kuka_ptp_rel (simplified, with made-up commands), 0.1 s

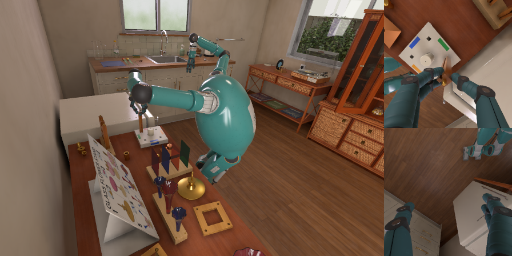R joints 101 119 -45 115 123 -111 -58, 324 -414 330, 0 0 -100, 0 100 0, 126, tips 0 -75 146, 12 74 147, -12 74 147. L joints 117 73 -81 108 -74 88 57, 477 199 173, -3 -1 -100, 100 -5 -3, 14, tips 0 15 145, 12 -16 146, -12 -17 146. Torso joints 405. Base. Camera -101 1186 737, 20 -84 -51, -96 -27 8

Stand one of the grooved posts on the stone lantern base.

L: GRIP(20.6)
L: SET_thumb({thumb_x 0.0, thumb_y 3.0, thumb_z 0.2})
L: SET_index({index_x 0.0, index_y -2.7, index_z 0.1})
L: SET_middle({middle_x 0.0, middle_y -3.9, middle_z 0.1})
